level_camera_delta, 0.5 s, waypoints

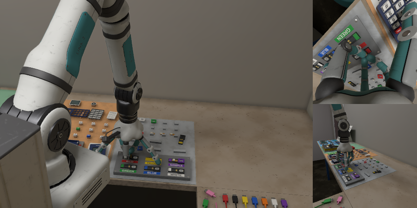R -62 797 944, 0 100 0, 7 0 100, 5, tips 0 -10 133, 106 -34 134, 7 8 133, -7 8 133, -106 -34 135. Base. Camera 822, 2 53 85, 100 -4 0

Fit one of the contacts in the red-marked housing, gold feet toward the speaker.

R499506501500498500495t500502499i500500500m498498499r502498499l500499500 B500500500
